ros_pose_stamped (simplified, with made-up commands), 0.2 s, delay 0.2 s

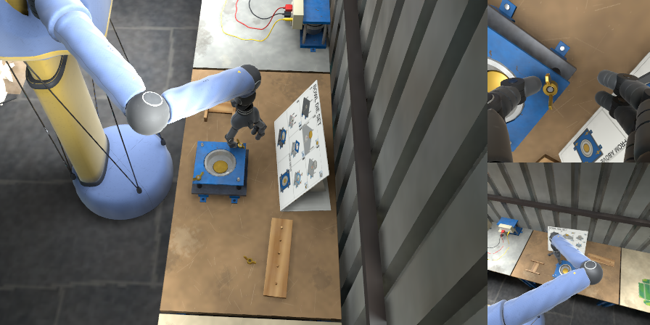R 687 -407 117, 0 0 -100, 87 49 0, 72, tips 0 -47 176, 15 47 178, -15 48 177. Base. Camera 677 -1592 1811, 0 54 -84, 100 -1 -1
pose: {position: {x: 0.6873, y: -0.4071, z: 0.1172}, orientation: {x: 0.505, y: 0.863, z: -0.002, w: 0.002}}
gripper: {position: 0.0722}
thumb: {thumb_x: 0.0000, thumb_y: -0.0475, thumb_z: 0.1760}
index: {index_x: 0.0152, index_y: 0.0466, index_z: 0.1776}
middle: {middle_x: -0.0152, middle_y: 0.0478, middle_z: 0.1775}
base: {forward: 0.0000, left: 0.0000, turn_left: 0.000}

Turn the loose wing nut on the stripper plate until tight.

pose: {position: {x: 0.7189, y: -0.3836, z: 0.1179}, orientation: {x: 0.506, y: 0.863, z: -0.001, w: 0.003}}
gripper: {position: 0.0719}
thumb: {thumb_x: 0.0000, thumb_y: -0.0483, thumb_z: 0.1769}
index: {index_x: 0.0152, index_y: 0.0465, index_z: 0.1782}
middle: {middle_x: -0.0152, middle_y: 0.0473, middle_z: 0.1782}
base: {forward: 0.0001, left: 0.0000, turn_left: 0.000}
